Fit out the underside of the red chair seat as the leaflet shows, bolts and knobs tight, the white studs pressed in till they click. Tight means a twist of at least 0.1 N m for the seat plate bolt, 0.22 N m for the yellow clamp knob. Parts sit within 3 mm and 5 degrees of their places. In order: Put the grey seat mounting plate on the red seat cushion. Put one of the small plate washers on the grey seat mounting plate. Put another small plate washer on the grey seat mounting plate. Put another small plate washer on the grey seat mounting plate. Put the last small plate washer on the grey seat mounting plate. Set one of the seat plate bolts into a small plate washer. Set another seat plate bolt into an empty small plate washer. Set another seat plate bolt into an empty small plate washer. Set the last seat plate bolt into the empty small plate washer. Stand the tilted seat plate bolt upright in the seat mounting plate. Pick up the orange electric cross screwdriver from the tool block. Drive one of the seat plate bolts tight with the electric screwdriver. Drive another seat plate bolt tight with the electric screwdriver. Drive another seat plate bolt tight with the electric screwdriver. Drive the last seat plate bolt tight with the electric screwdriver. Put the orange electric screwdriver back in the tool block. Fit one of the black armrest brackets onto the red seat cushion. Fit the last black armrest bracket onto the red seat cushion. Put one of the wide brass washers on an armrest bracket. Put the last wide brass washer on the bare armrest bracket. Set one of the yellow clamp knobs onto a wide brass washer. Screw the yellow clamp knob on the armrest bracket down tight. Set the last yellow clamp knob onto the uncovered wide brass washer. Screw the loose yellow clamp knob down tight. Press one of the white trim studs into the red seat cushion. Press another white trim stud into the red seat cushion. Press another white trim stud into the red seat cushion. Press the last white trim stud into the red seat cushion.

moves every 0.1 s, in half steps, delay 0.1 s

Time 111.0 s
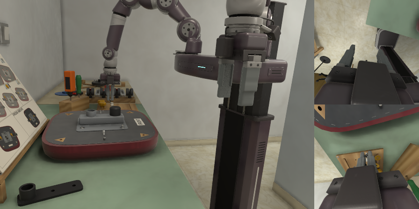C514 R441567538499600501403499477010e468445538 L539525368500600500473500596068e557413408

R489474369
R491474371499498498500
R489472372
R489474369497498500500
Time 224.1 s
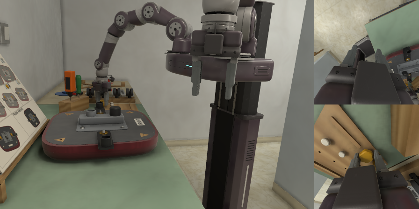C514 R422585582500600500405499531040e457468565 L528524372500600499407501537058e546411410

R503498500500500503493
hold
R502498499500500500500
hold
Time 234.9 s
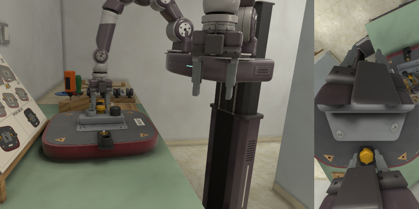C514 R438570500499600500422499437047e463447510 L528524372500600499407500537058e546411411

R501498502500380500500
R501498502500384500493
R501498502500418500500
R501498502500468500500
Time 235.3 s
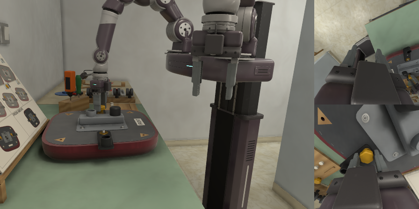C514 R438570500499600500485500401041e463447510 L528524372500600499407500537058e546411411

R501498502500494500493
hold
hold
hold
R501500502500500500493
R501500502500500500504
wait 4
R501500502500550500500
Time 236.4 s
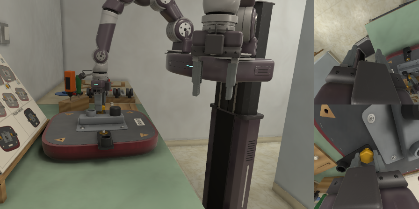C514 R438570500499600500492500400039e463447510 L528524372500600499407500537058e546411410

R501500502500600500500
R501500502498618501500
R501500502498618501500
R501500502500620500500
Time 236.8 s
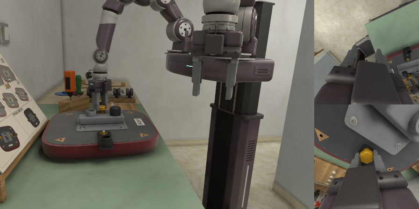C514 R438570500499600500439499421039e463447510 L528524372500600499407500537058e546411410

R500498500500620500500
R500498500498620501500
R500498500498622501500
R500498500500622500500
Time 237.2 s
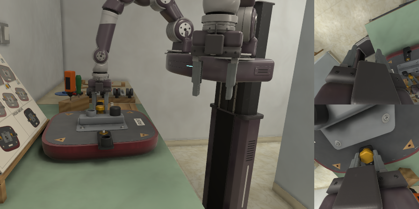C514 R438570500499600500401499510039e463447510 L528524372500600499407500537058e546411411

R500498500498620501500
R500498500498620501500
R500498500500620500500
R500498500500620500500
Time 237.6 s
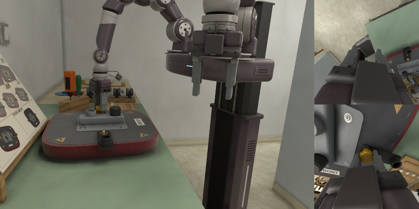C514 R438570500500600500446500584039e463447510 L528524372500600499407500537058e546411410

R498498501498620501500
R498498501501620502500
R498498501501622502500
R498498501498620501500
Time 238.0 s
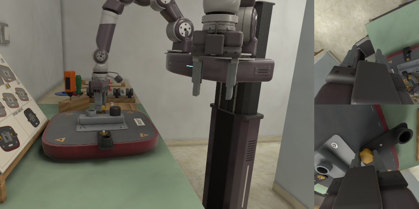C514 R438570500499600500532500595039e463447510 L529524372500600499407500537058e546411410

R498498501498620501500
R500498503501620502500
R500498503500620500500
R500498503498622501500
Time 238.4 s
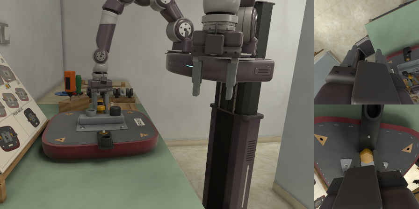C514 R438570500499600500594501535039e463447510 L529524372500600499407500537058e546411410

R500498503501620502500
R500498503500620500500
R500498503498612501500
R501498502501570502500
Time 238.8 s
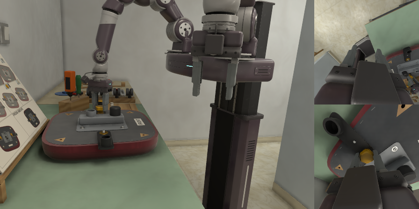C514 R438570500500600500591500458039e463447510 L528524372500600499407500537058e546411410

R501498502501526502500
hold
hold
R501498502500498500510
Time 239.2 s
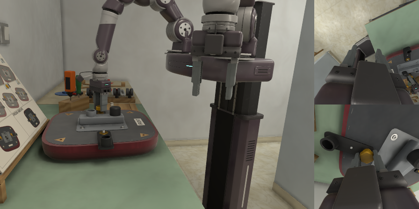C514 R438570500499600500573500432039e463447510 L528524372500600499407500537058e546411411

R501498502500498500508
R501498502501492502500
R501498502500450503500
R501498502500406500500
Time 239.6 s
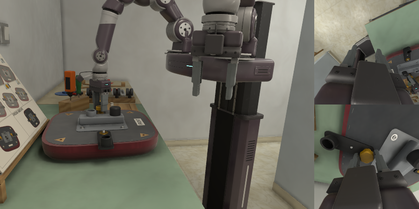C514 R438570500499600500578501437047e463447510 L528524372500600499407500537058e546411411

R502500503500386500500
R501500502500380500500
R501498502500380500500
R501498502500380500500
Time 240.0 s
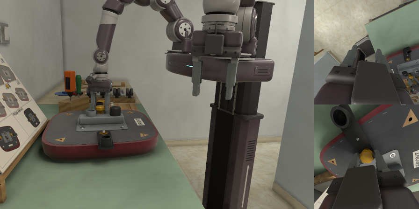C514 R438570500499600500600501505047e463447510 L528524372500600499407500537058e546411411

R501498502500380500500
R501498502500378500500
R501498502500378500500
R501500502502380499500
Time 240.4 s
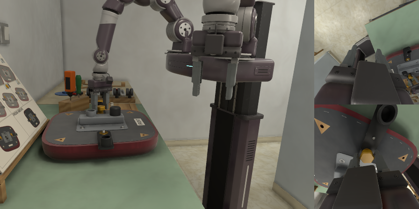C514 R438570500499600499558501582047e463447510 L528524372500600499407500537058e546411411

R501500502500380500500
R501498502500382500500
R502498503501382502500
R501498502501378502500
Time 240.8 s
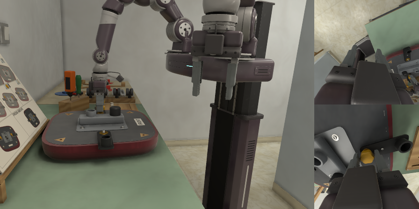C514 R438570500499600500462500593047e463447510 L528524372500600499407500537058e546411411

R501498502500378500500
R501498502500380500500
R501500502500382500500
R501500502502380499500
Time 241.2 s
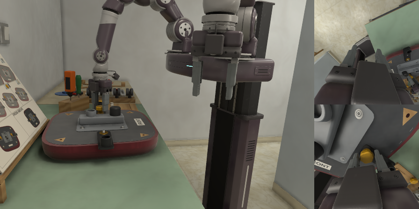C514 R438570500499600499408499539047e463447510 L528524372500600499407500537058e546411411

R501498502501380502500
R501498502500380500500
R502498503500380500500
R501498502500380500500
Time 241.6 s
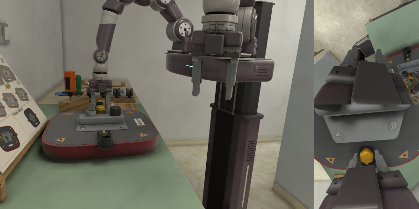C514 R438570500499600500418499443047e463447510 L528524372500600499407500537058e546411411

R501498502500380500500
R501500502500390500493
R501500502500430500500
R501498502500474500493
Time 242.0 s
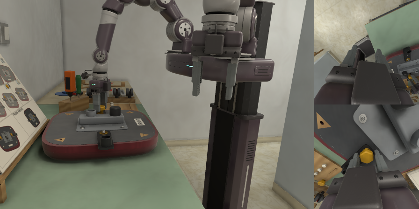C514 R438570500499600500487500401040e463447510 L528524372500600499407500537058e546411411

R501498502498496501500
hold
hold
R501498502500550500493
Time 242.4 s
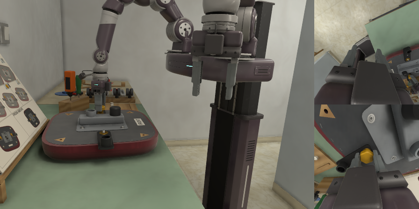C514 R438570500499600500492500400038e463447510 L528524372500600499407500537058e546411411

R501498502500600500504
R501498502500620500500
R501498502500620500500
R501498502500620500500
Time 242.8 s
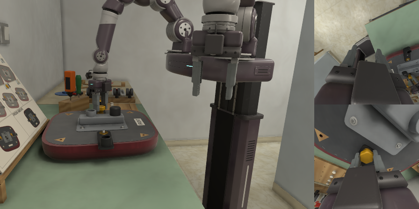C514 R438570500499600500430499429038e463447510 L528524372500600499407500537058e546411411

R501498502500620500500
R500498500498620501500
R500498500498620501500
R500498500500620500500
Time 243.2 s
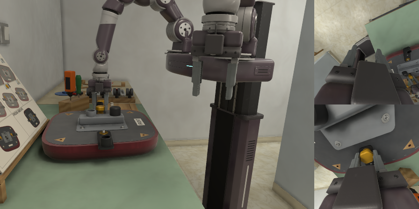C514 R438570500499600500400499499038e463447510 L528524372500600499407500537058e546411411

R500498500500622500500
R500498500498622501500
R500498500498620501500
R500498500500620500500
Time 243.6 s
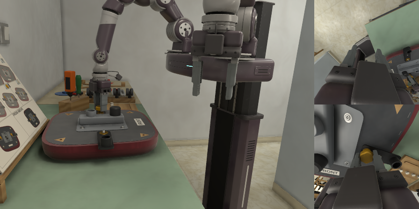C514 R438570500499600500446500584038e463447510 L528524372500600499407500537058e546411410

R500498500500620500500
R498498501498620501500
R498498501501620502500
R498498501501620502500
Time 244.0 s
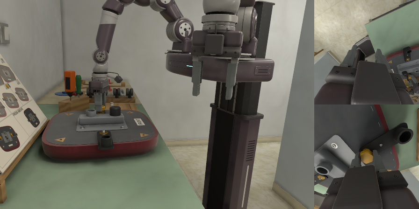C514 R438570500499600500531500595038e463447510 L529524372500600499407500537058e546411410

R500498503500620500500
R500498503500620500500
R500498503500620500500
R500498503500620500500
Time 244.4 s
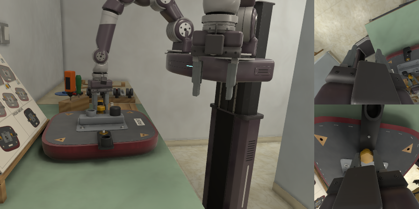C514 R438570500499600500589501545038e463447510 L529524372500600499407500537058e546411410

R501498502500620500500
R501498502500622500500
R501498502500612500500
R501498502500570500500
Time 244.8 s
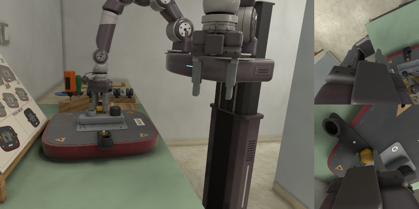C514 R438570500499600500586500449038e463447510 L528524372500600499407500537058e546411410

hold
hold
hold
R501498502500500500510
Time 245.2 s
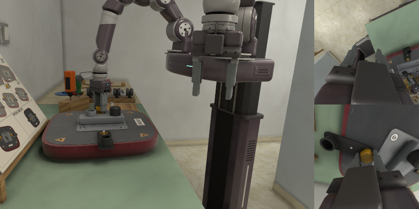C514 R438570500499600500573500432038e463447510 L528524372500600499407500537058e546411411

R501498502500500500509
R501498502
hold
R501498502500474500500
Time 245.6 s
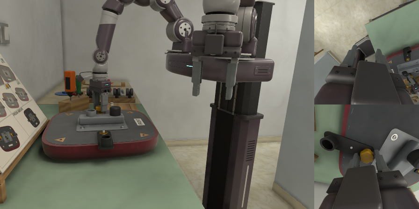C514 R438570500499600500573500432047e463447510 L528524372500600499407500537058e546411411

R501498502500426500500
R501498502500392500500
R501498502500380500500
R501500502500380500500
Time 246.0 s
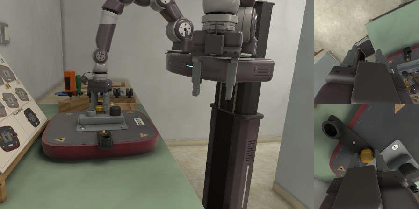C514 R438570500499600500599501483047e463447510 L528524372500600499407500537058e546411411

R501500502500378500500
R501498502500380500500
R502498503500380500500
R502498503500380500500
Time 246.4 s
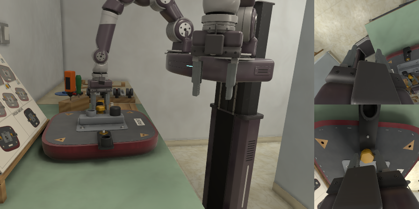C514 R438570500499600500582501558047e463447510 L528524372500600499407500537058e546411411

R501498502500380500500
R501498502500380500500
R501500502500380500500
R501500502500380500500
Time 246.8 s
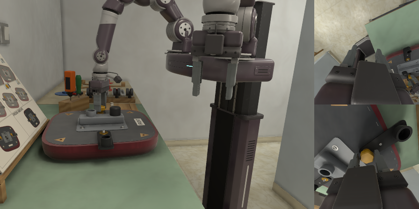C514 R438570500499600500506500600047e463447510 L528524372500600499407500537058e546411411

R501498502500380500500
R501498502500380500500
R501498502501378502500
R501498502501378502500
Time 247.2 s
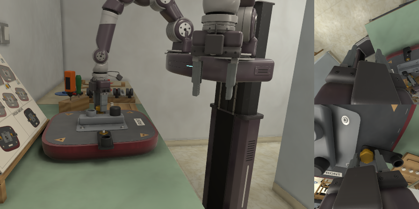C514 R438570500499600499419500558047e463447510 L528524372500600499407500537058e546411411

R501498502502380499500
R501500502502380499500
R501500502500380500500
R501498502500380500500
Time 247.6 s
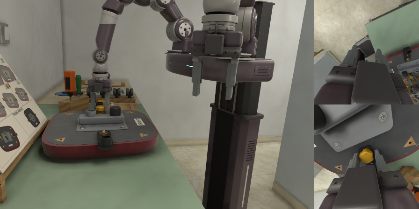C514 R438570500499600500401499484047e463447510 L528524372500600499407500537058e546411411

R501498502500380500500
R501498502500380500500
R501498502500382500500
R501498502498406501493
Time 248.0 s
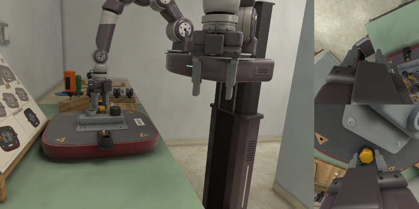C514 R438570500499600500451500413047e463447510 L528524372500600499407500537058e546411411

R501498502498454501500
R501498502500488500493
hold
hold
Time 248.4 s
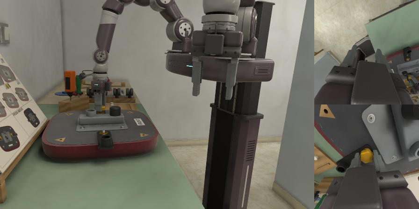C514 R438570500499600500492500400039e463447510 L528524372500600499407500537058e546411411

hold
R501500502500502500493
R501500502500502500504
R501500502500500500500
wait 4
R501500502500550500500
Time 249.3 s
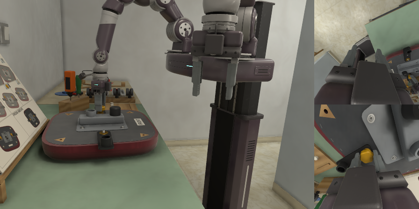C514 R438570500499600500492500400039e463447510 L528524372500600499407500537058e546411410

R501500502500600500500
R501500502500618500500
R501500502500618500500
R501500502500618500500
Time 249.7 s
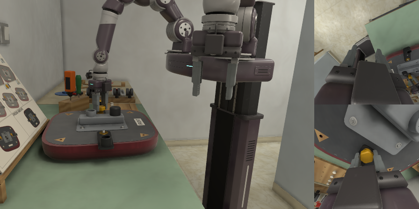C514 R438570500499600500429499429039e463447510 L528524372500600499407500537058e546411410

R501500502500620500500
R500500500500622500500
R500500500498620501500
R500500500498620501500
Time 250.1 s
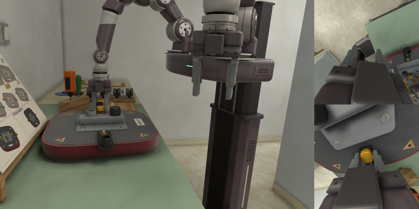C514 R438570500499600500401499510039e463447510 L529524372500600499407500537058e546411410

R500500500498620501500
R500498500498622501500
R500498500498620501500
R500498500498620501500
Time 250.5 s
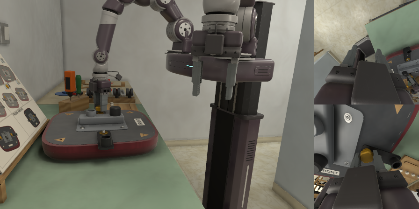C514 R438570500499600500446500584039e463447510 L528524372500600499407500537058e546411410

R500498500498620501500
R498498501498620501500
R498498501500620500500
R498498501501620502500
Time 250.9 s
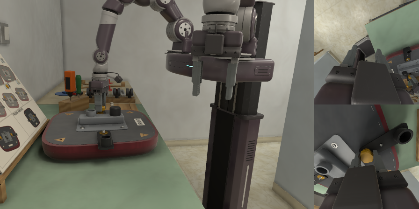C514 R438570500500600500532500595039e463447510 L529524372500600499407500537058e546411411

R500498503501620502500
R500498503500620500500
R500498503500620500500
R500498503500620500500
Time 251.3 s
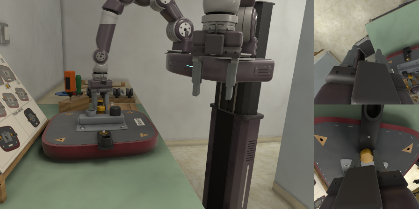C514 R438570500499600500594501535039e463447510 L528524372500600499407500537058e546411410

R500498503500622500500
R501498502500620500500
R501498502500610500500
R501498502500570500500
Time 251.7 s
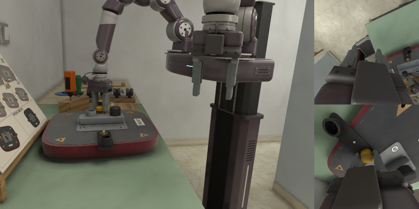C514 R438570500499600500591500458039e463447510 L529524372500600499407500537058e546411410

hold
R501498502500504500500
hold
hold
